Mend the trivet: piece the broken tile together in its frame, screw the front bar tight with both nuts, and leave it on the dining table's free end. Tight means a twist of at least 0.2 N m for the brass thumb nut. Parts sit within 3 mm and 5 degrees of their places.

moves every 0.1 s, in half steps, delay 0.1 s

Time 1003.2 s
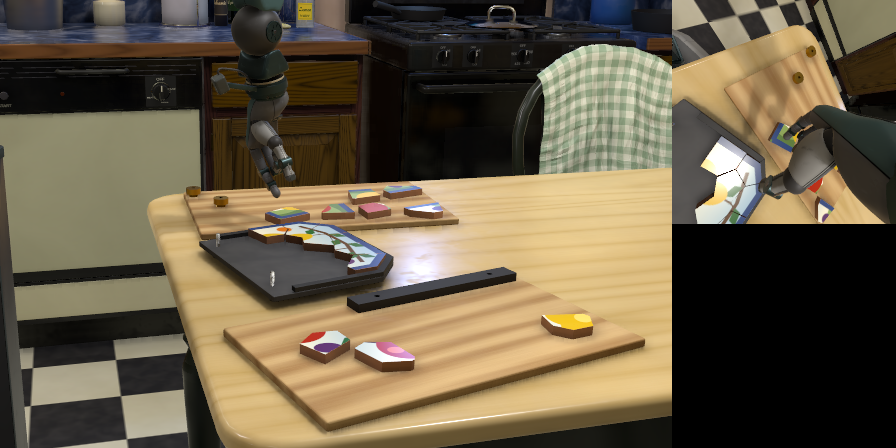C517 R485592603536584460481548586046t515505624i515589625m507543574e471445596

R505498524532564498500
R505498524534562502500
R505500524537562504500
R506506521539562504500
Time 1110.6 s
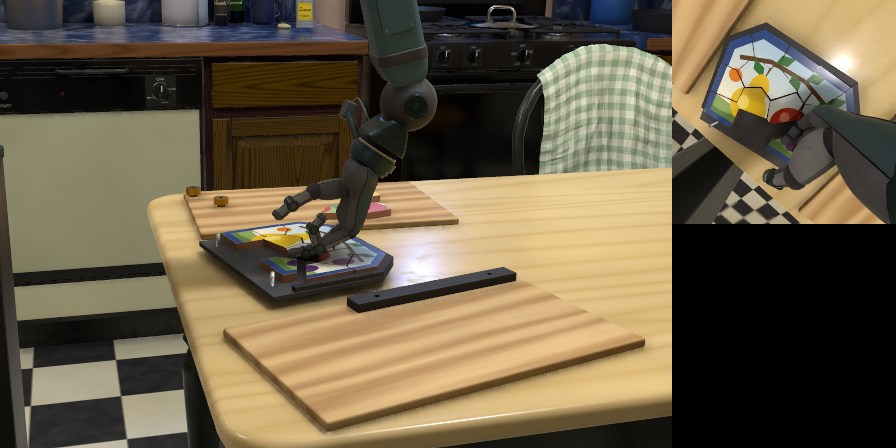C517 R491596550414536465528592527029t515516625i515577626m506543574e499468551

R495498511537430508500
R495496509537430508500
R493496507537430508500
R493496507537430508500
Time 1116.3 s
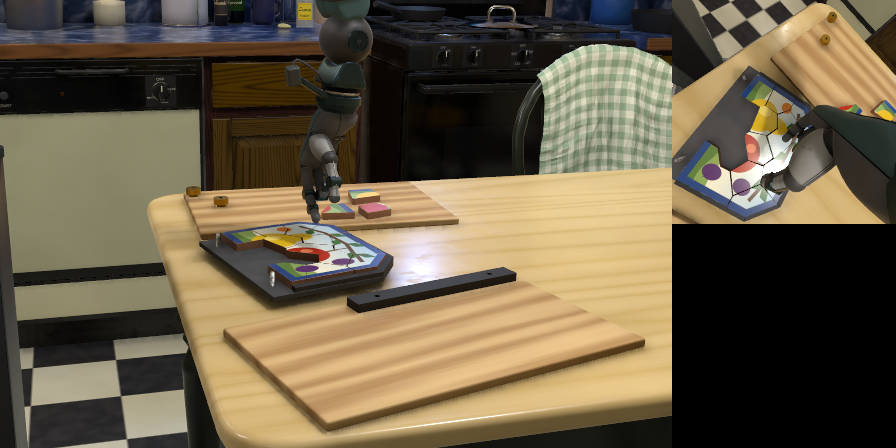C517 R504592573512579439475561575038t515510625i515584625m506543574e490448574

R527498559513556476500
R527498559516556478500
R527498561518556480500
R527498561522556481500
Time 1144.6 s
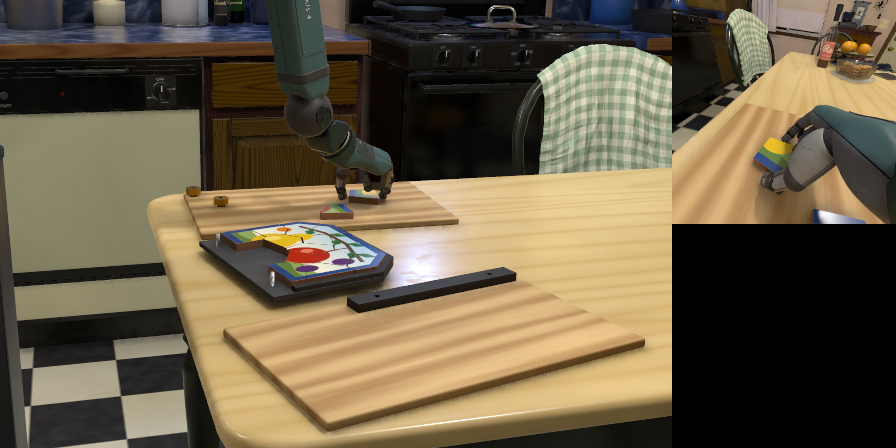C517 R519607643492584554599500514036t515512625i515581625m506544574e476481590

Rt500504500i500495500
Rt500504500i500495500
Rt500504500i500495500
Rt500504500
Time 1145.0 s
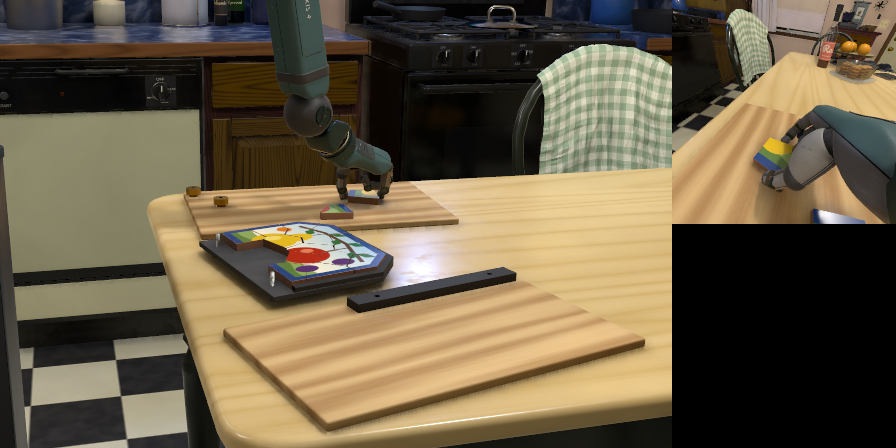C517 R519607643492584554599500514031t515514625i515578626m506544574e476481590

Rt500503500i501496500
Rt500507499i501491499m500500498
Rt501512498i502486498m500500497
Rt501513498i501487498m500500497
Rt501515498i501486498m500500497
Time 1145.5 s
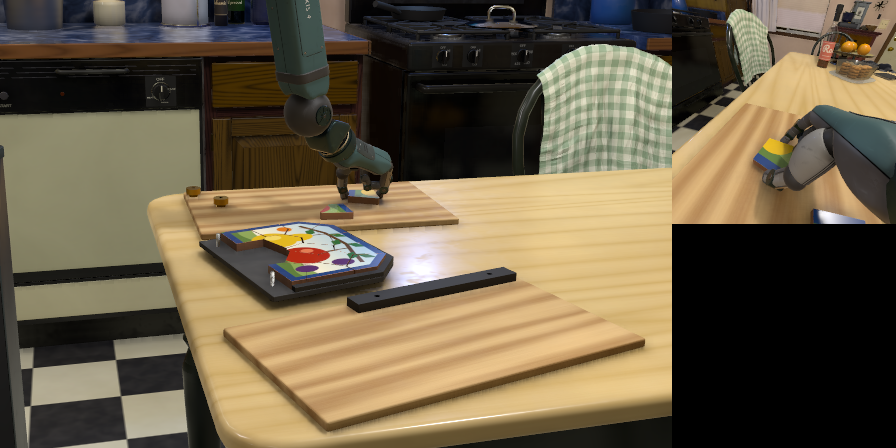C517 R519607643492584554599500514029t515516624i515576626m506544571e476481590

Rt501514498m500500497
Rm500500497
Ri501486497m500500497
hold
R500500500498498500500m500500497
R500498500492494499500
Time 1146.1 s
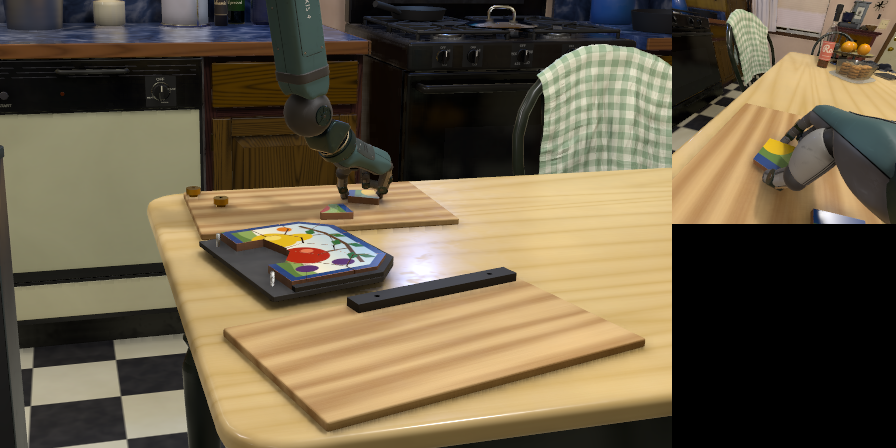C517 R519607643492584554599500514029t515516624i515576625m506544566e476481590

R500498504481484496500m500500497
R501498508469470491500
R501496508460458488500
R499496506456450485500
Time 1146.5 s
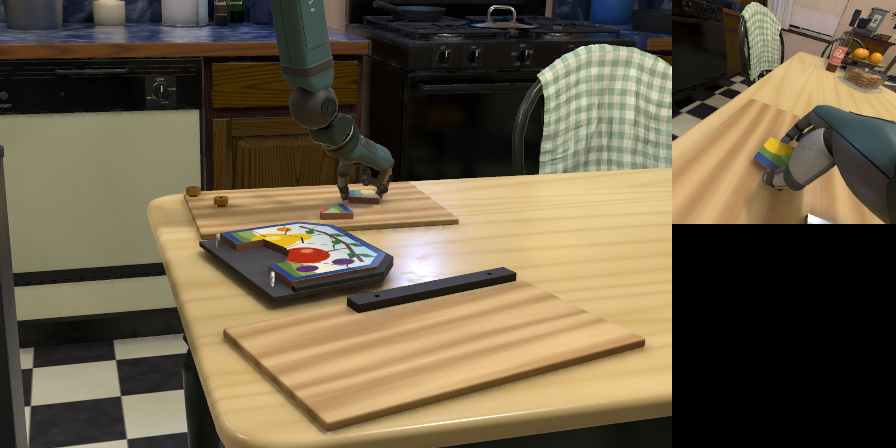C517 R519607644489592537596499530029t516516624i515576625m506544563e476477591

R499498508460446480500
R497500508463446478500
R497498506471452479500
R496498502482466484500
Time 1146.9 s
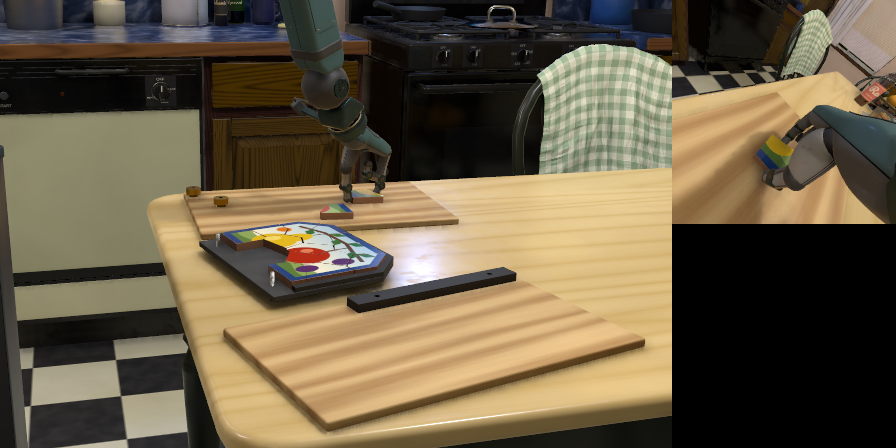C517 R519607644495600506577500564029t516516624i515575625m506544563e475475593

R498490500489480491500
R500474500
R497458494500498498500
R490446481500498498500
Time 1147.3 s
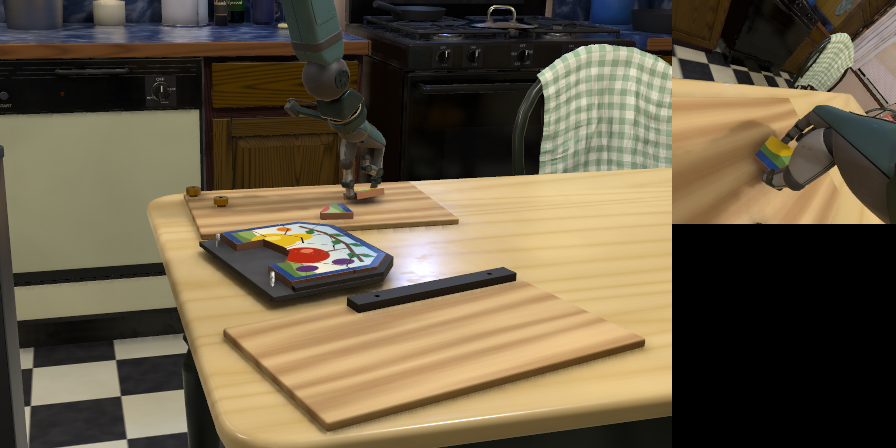C517 R519603644501600499568500573029t516516624i515575625m506544563e475469594

R479452460498498498500
R467470435496496496500
R454488413496496496500
R444496396496498496500
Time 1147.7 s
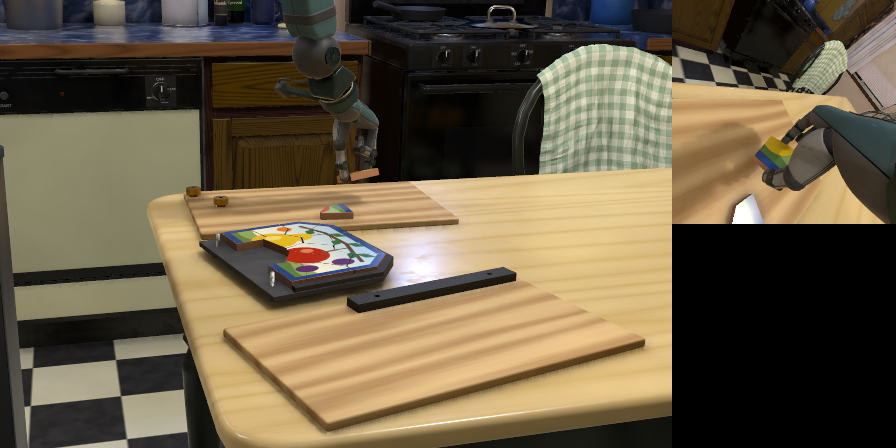C517 R513595633504600497566500575029t516516624i515575625m506544563e477457592

R441500386495500494500
R441500384493500495500
R441502384494502497500
R441500384494504497500t499514498m500501500
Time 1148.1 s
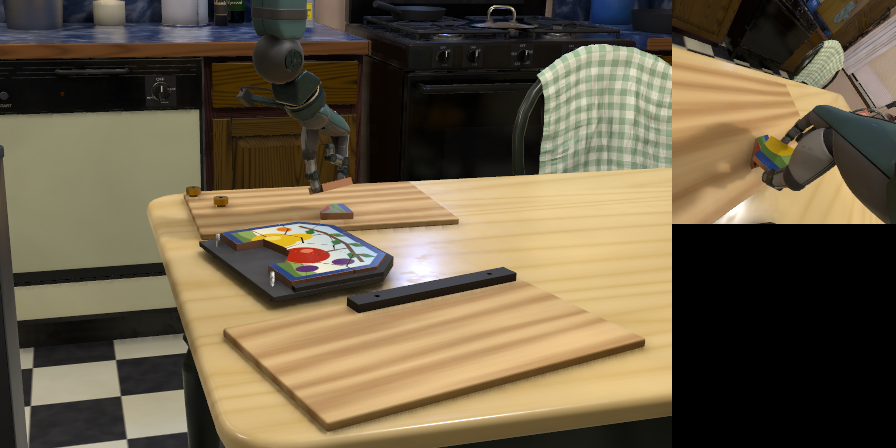C517 R501595609508600494566500575029t516516624i515575625m506544563e481454588

R441500384495504494500
R441502384495506494500
R443504384494508497500
R445502385494512497500
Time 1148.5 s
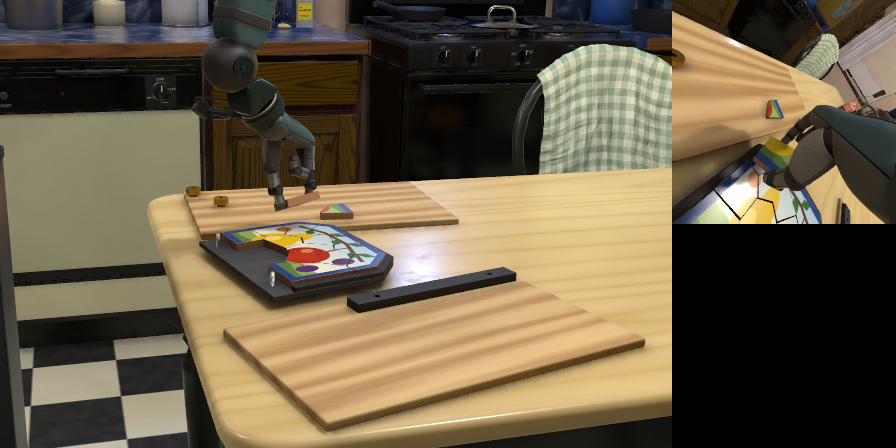C517 R488595585511599490569500572030t514516624i515575625m506545563e487459580

R448506393493512495500
R453510409493512495500
R466512433496510496500
R479510458496506496500
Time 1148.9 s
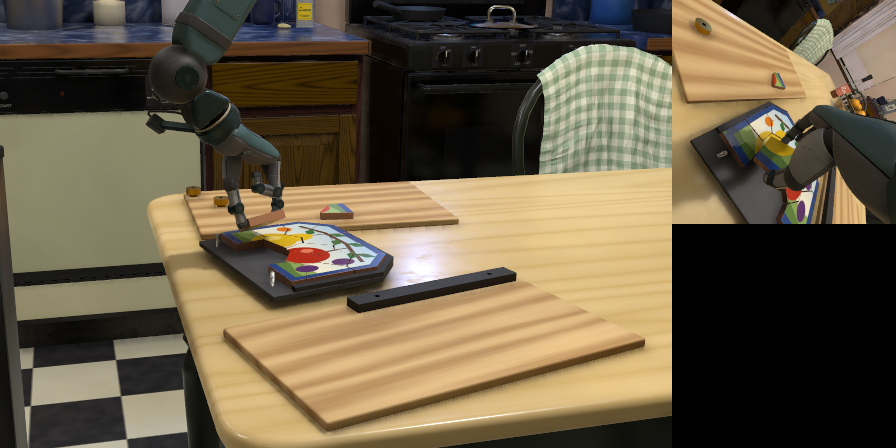C517 R477596564513598485575500566030t514516624i515575625m506545563e492469570

R489506477
hold
hold
hold
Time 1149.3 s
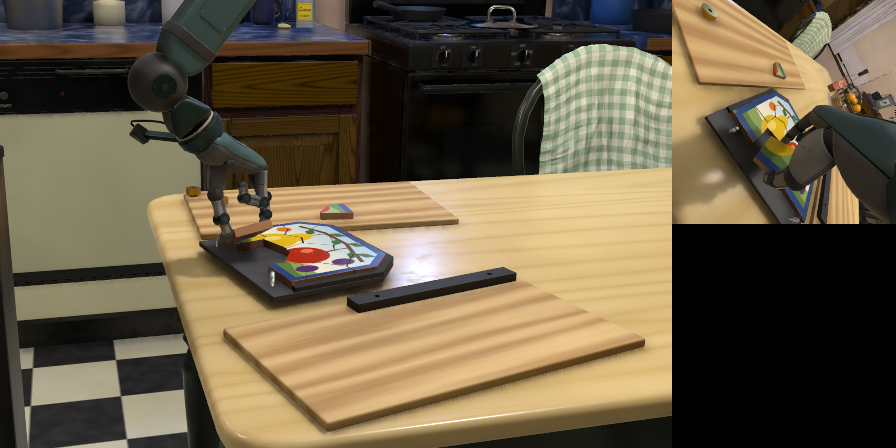C517 R475597560514598483576500565030t514516624i515575625m506545563e493472567

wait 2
R502502500t502514498
R502506500
R502514500
R502522500
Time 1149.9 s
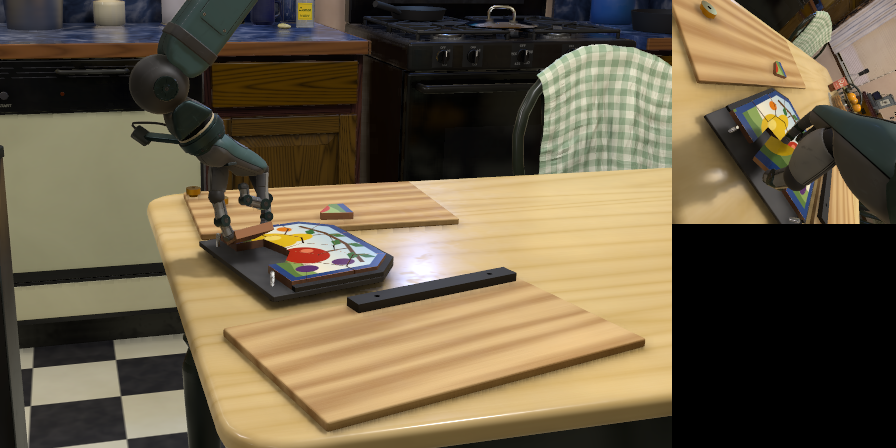C517 R475599560514598483576500565030t515516624i515575625m506545563e493473567

R502528500
R500528498
R500522500
R498516500t501511499i502490499
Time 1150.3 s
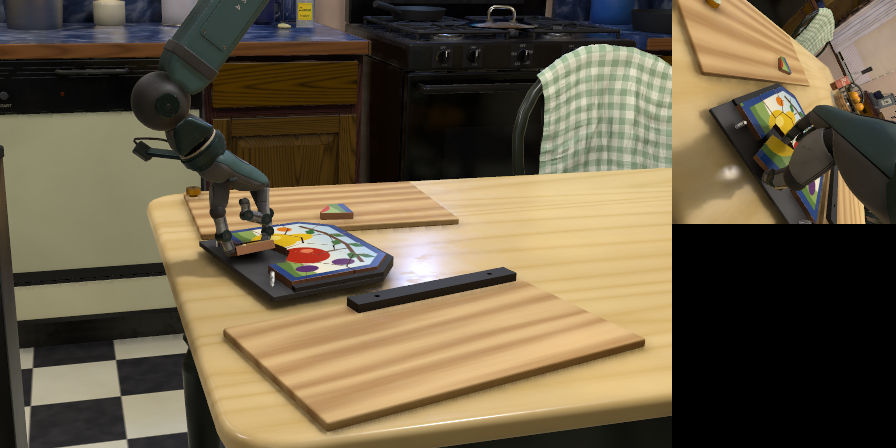C517 R476604560514598483576500564030t515516624i515575625m506545563e492478566

R500508500t500504500i500497500
Rt500499500i500501500
Rt500497500i500503500
Rt500496500i500504500
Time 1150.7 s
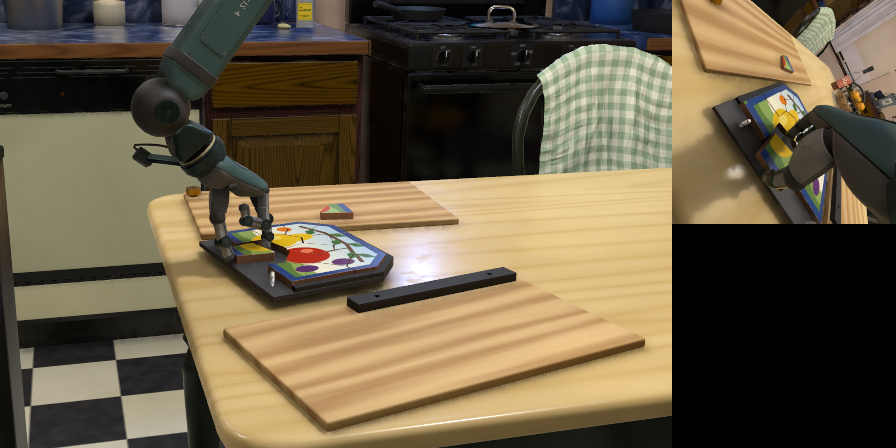C517 R476605560514598483576500564033t515514625i515578625m506545563e492479566

hold
Rt500499500i500502500m500499504
Rm500500506
Ri500501500m500500506
Rm500500506
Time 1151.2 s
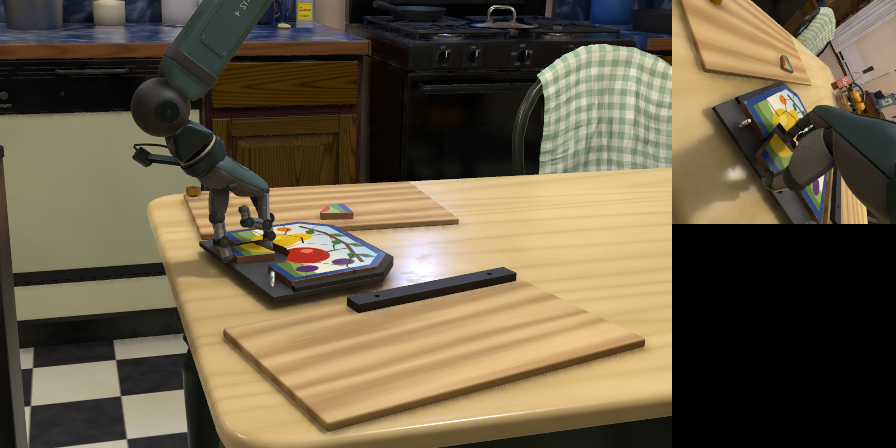C517 R476605560514598483576500564036t515511625i515581625m506544568e492479566

Rm500499505
hold
R500496500m500500502
R500488500
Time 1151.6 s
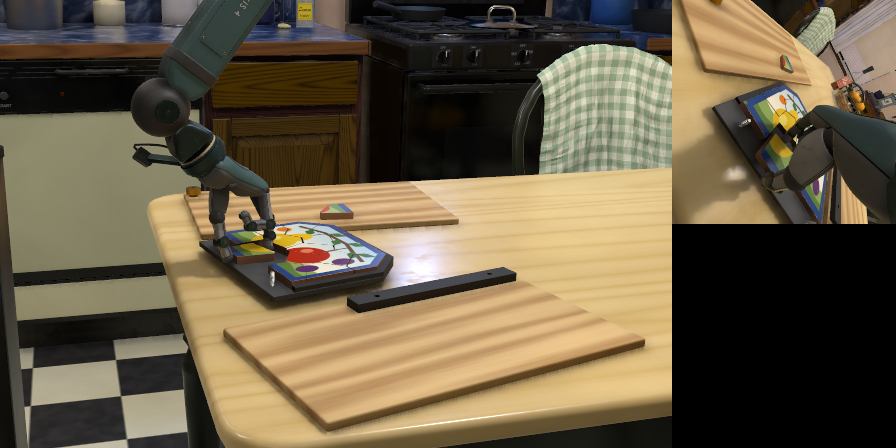C517 R476605560514598483576500564036t515511625i515581625m506544573e492478566

R500480498502504500500
R499480494510512497500
R501486488519524492500
R500490482527532487500
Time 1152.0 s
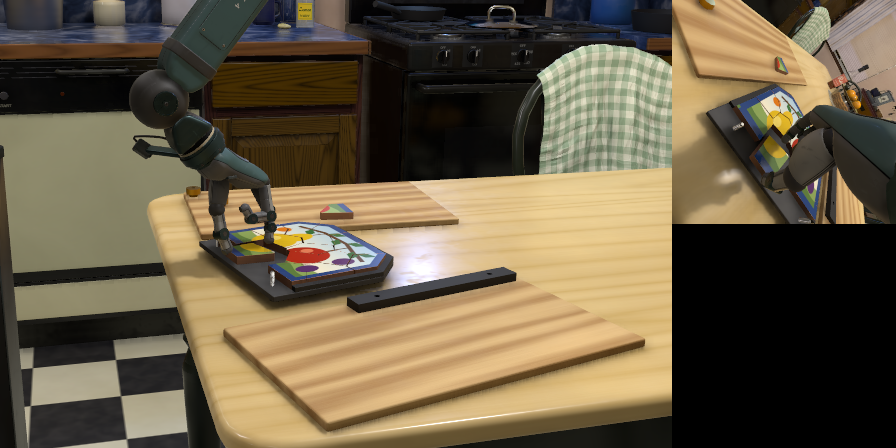C517 R476602559515598487580496559036t515511625i515581625m506544574e493478564

R500494480528532485500
R498502486521522488500
R499512492511510493500
R500516498
